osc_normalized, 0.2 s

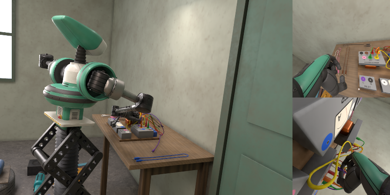R 514 10 104, 74 -60 -30, 62 79 -5, 0, tips 17 36 106, 18 56 109, 6 46 62, -10 44 56, -22 42 51. L 429 355 273, 7 -29 -95, -97 -25 0, 10, tips 17 -29 106, 18 -65 108, 7 -43 74, -10 -40 66, -21 -39 60. Base. Camera -547 -1259 545, 64 75 -16, 76 -64 9

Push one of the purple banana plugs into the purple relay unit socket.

[0.000, -0.005, -0.018, 0.031, 0.025, 0.000, 0.99, 0.000, 0.000, 0.000, 0.000, 0.000, 0.000, 0.000, 0.000, 0.000, 0.000, 0.000, 0.000, 0.000, 0.000, 0.000, 0.000, 0.000, 0.000, 0.000, 0.000, 0.000, 0.79, 0.000, 0.000, 0.000, 0.000, 0.000, 0.000, 0.000, 0.000, 0.000, 0.000, 0.000, 0.000, 0.000, 0.000, 0.000, 0.000, 0.000, 0.000]
